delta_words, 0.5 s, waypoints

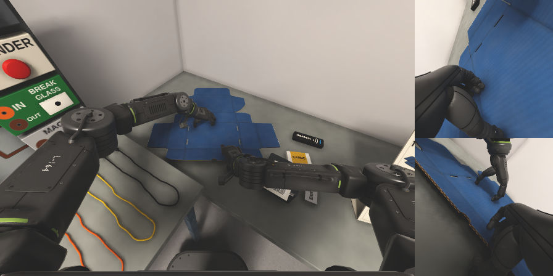R 69 529 332, -7 97 24, -25 -25 94, 28, tips 13 11 91, 13 67 91, 5 37 62, -9 34 56, -18 33 50. L -17 530 526, -3 97 25, -98 2 -19, 67, tips 10 1 104, 15 -79 104, 3 -78 105, -10 -79 102, -24 -80 90. Base. Head 0 50. Camera 544, 0 76 65, 100 0 0

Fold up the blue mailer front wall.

R right 10 up 30 away 58 tipaway 0 close 1t500500500i500500500m500500501r500500500l500500500 L left 3 down 17 away 1 tipnear 1 cw 1 close 2t503498501i502502500m500500500r500500500l500500500 B500500500
